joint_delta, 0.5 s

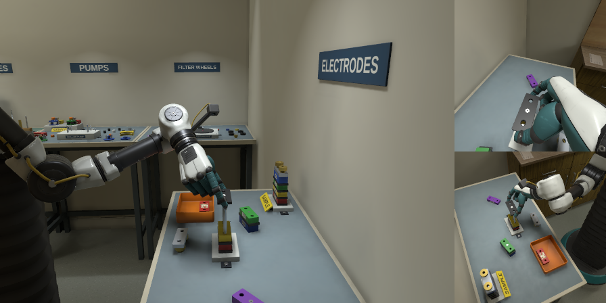R joints 26 3 82 -44 -96 117, 525 -393 144, 48 -23 -84, -45 -89 -1, 52, tips 15 1 125, 15 91 125, 6 45 63, -10 43 56, -22 42 50. Torso joints 441. Base. Camera 196 -998 432, 48 84 -26, 87 -49 0

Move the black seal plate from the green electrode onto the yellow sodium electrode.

R494498484499515515485t500515500i501486501m500499500r500499500l501500500 B500500500
